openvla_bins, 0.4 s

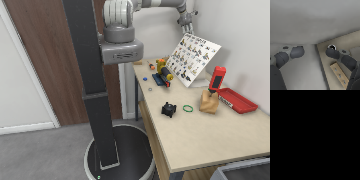R 491 -521 1210, 52 58 63, -18 79 -58, 46, tips 0 -35 158, 30 123 159, 0 34 160, -30 123 159. Base. Camera 1295, -1 -84 -54

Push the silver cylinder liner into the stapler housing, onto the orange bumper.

122 162 142 107 122 140 77 128 128 128 128 128 128 128 128 128 128 128 128 128 128 128
